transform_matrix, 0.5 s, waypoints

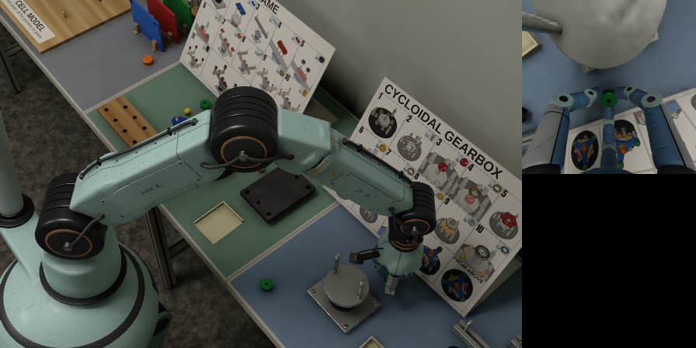R 436 -374 41, -1 0 -100, 81 58 0, 20, tips 0 -19 146, 15 8 146, -16 9 147. Base. Camera -164 -708 1265, 37 46 -81, 78 -62 0
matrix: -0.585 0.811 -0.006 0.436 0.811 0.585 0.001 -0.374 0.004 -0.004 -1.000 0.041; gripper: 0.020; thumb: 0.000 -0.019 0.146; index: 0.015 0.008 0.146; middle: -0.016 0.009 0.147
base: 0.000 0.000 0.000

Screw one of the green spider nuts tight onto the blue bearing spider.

matrix: -0.844 0.537 -0.008 0.434 0.537 0.844 0.002 -0.283 0.008 -0.003 -1.000 0.101; gripper: 0.005; thumb: 0.000 -0.009 0.142; index: 0.003 0.002 0.140; middle: -0.003 0.001 0.140
